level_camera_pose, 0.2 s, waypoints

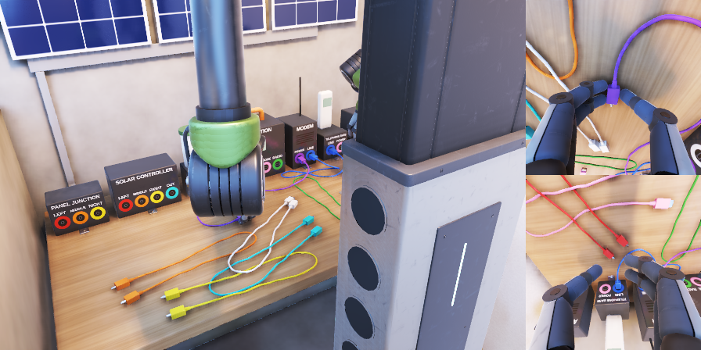R 283 453 1131, -8 99 15, -88 0 -47, 31, tips 0 -24 145, 12 23 146, -12 23 147. L -81 566 906, 6 100 4, -56 0 83, 17, tips 0 17 146, 12 -17 147, -12 -17 147. Base. Camera 584, -2 45 89, 100 4 0
R571613533492599515412500453031t500500500i500500500m500500500 L480642476506600504444500583017t500500500i500500500m500500500 B500500500

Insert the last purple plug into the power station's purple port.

L480642476506600504444500583000t500496500i500505500m500504500
